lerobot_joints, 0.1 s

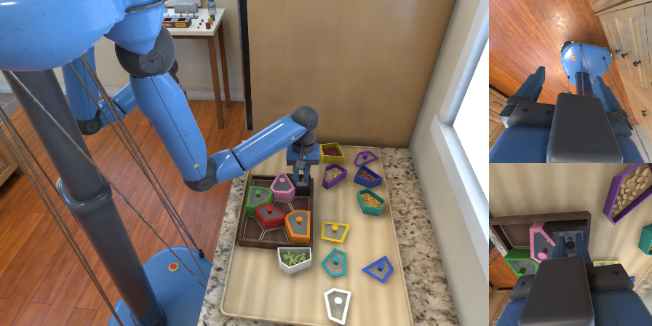R joints 15 4 107 0 -110 -66, 438 -311 77, 0 0 -100, 78 -63 0, 20. L joints 0 -20 131 0 -111 0, 300 216 87, 0 0 -100, 0 -100 0, 94. Torso joints 831. Base. Camera -165 -874 882, 42 61 -67, 79 -61 -5
{"right_j1.pos": 15.0, "right_j2.pos": 3.6, "right_j3.pos": 106.6, "right_j4.pos": 0.0, "right_j5.pos": -110.3, "right_j6.pos": -66.0, "right_grip.pos": 22, "left_j1.pos": 0.0, "left_j2.pos": -20.1, "left_j3.pos": 131.0, "left_j4.pos": 0.0, "left_j5.pos": -110.8, "left_j6.pos": -0.1, "left_grip.pos": 100, "t1.pos": 831.1, "forward.pos": 0.0, "left.pos": 0.0, "turn_left.pos": 0.0}

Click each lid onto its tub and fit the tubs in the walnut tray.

{"right_j1.pos": 15.0, "right_j2.pos": 3.8, "right_j3.pos": 107.1, "right_j4.pos": 0.0, "right_j5.pos": -111.0, "right_j6.pos": -66.0, "right_grip.pos": 35, "left_j1.pos": 0.0, "left_j2.pos": -20.1, "left_j3.pos": 131.0, "left_j4.pos": 0.0, "left_j5.pos": -110.8, "left_j6.pos": -0.1, "left_grip.pos": 100, "t1.pos": 831.1, "forward.pos": -0.1, "left.pos": 0.1, "turn_left.pos": 0.0}
